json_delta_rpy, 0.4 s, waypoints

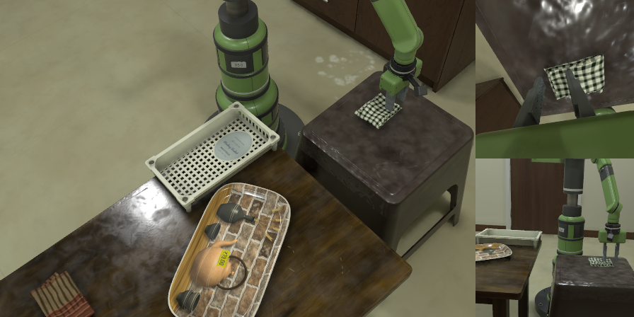R 444 179 496, 1 2 -100, 4 -100 -2, 38. Camera 1000 -684 1648, -50 30 -81, 62 78 -9

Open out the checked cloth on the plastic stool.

{"arm": {"position": {"x": -3.9, "y": 4.2, "z": -19.0}, "rotation": {"roll": 3.8, "pitch": -1.6, "yaw": 0.4}, "grip": 0.26}}
